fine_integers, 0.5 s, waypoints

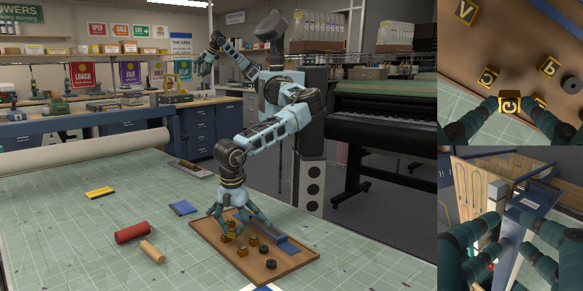R 420 -400 455, 52 -24 -82, -63 54 -56, 18, tips 19 -17 131, 19 17 131, -19 17 131, -19 -17 131. L 278 647 66, -6 -12 -99, -90 43 0, 112, tips 19 92 115, 19 -92 115, -19 -19 132, -19 18 131. Base. Camera 318 1440 514, 0 -97 -26, -100 1 -3
42004,-40029,45497,-11801,24071,-6584,1820,1858,-1723,13132,1857,1718,13113,-1857,1719,13114,-1857,-1653,13077,27773,64667,6578,16102,-25586,1073,11170,1857,9212,11520,1857,-9211,11527,-1857,-1891,13154,-1857,1794,13145,0,0,0

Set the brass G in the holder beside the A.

42033,-40094,45465,-11800,24069,-6571,1811,1858,-1736,13057,1857,1708,13181,-1857,1709,13181,-1857,-1570,13017,30617,53409,8332,18558,-23972,1285,11170,1857,9245,11554,1857,-9206,11458,-1857,-794,12771,-1857,706,12775,8,-13,1
